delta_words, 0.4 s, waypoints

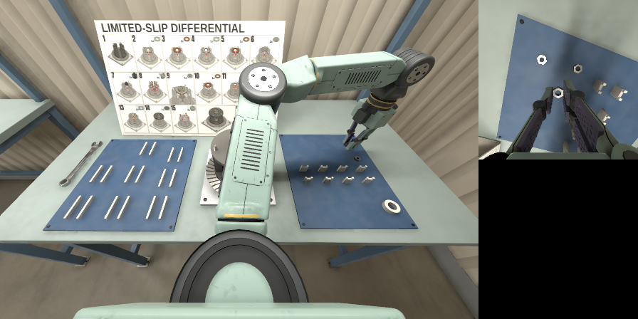R 396 396 413, 0 100 0, 32 0 -95, 16. Base. Head 0 50. Camera 459, 0 77 64, 100 0 0

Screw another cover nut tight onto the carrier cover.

R left 62 up 30 near 14 ccw 20 close 7
